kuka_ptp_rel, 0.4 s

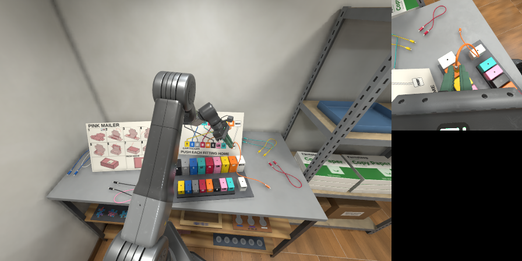R joints 53 54 74 -43 68 122, 259 -573 213, -57 -29 -77, -47 89 1, 10. Torso joints 538. Base. Head -38 39. Camera -101 -55 791, 62 -48 -62, -61 -79 0

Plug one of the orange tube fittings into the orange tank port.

PTP_REL {A1 0.42, A2 4.32, A3 -0.01, A4 -2.38, A5 -2.01, A6 3.21}
GRIP(0.0)
